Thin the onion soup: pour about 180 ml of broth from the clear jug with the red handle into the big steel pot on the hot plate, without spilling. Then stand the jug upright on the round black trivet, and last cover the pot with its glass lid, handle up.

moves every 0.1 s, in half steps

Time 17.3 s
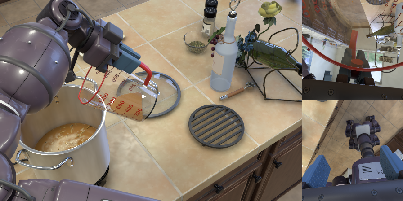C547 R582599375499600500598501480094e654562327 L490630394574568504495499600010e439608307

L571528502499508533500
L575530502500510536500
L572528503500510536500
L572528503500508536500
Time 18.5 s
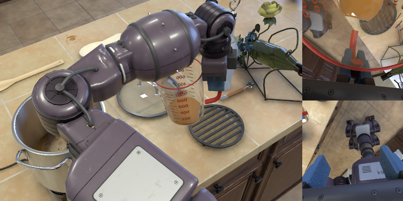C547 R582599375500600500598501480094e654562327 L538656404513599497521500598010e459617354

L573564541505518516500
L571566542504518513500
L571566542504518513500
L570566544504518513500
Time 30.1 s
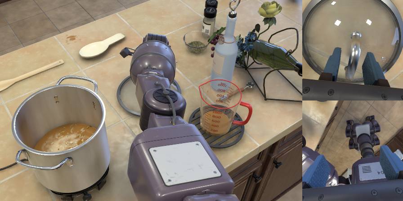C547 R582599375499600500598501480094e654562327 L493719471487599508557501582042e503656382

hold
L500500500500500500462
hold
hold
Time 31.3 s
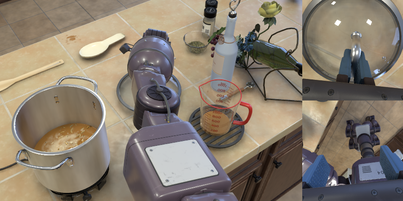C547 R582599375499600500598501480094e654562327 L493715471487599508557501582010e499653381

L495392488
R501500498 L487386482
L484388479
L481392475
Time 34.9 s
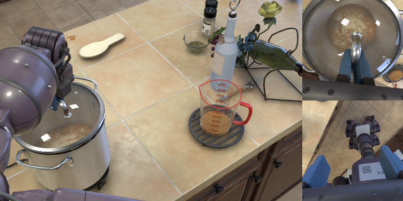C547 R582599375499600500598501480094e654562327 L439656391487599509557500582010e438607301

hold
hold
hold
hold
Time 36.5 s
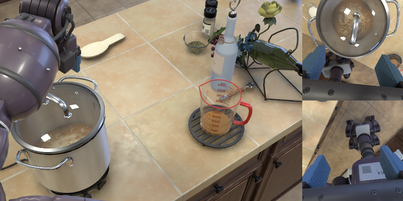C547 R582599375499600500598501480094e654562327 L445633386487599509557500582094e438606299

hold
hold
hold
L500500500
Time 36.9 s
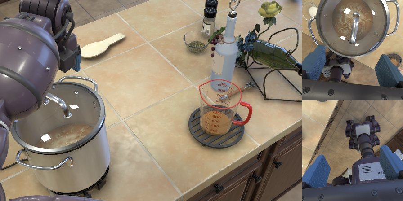C547 R582599375499600500598501480094e654562327 L445633386487599509557500582094e438606299

hold
hold
hold
hold
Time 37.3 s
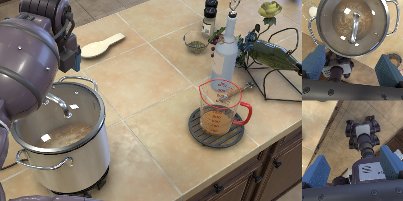C547 R582599375499600500598501480094e654562327 L445633386487599509557500582094e438606299

hold
hold
hold
hold
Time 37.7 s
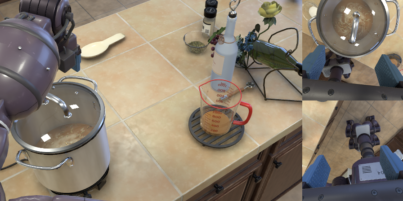C547 R582599375499600500598501480094e654562327 L445633386487599509557500582094e438606299

hold
hold
hold
hold
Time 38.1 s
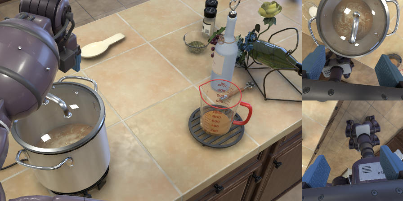C547 R582599375499600500598501480094e654562327 L445633386487599509557500582094e438606299

done
